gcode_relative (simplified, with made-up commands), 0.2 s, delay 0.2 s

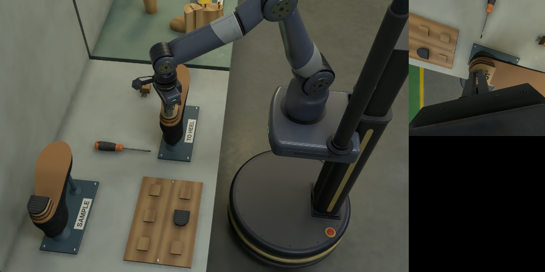R 512 185 1037, 0 1 -100, 57 -82 0, 8. Base. Camera 291 1036 2067, 7 -60 -80, -99 -13 0

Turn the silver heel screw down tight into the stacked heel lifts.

G91 G1 X0.0 Y0.0 Z0.0 A0.0 B0.0 C-0.2 S22.9
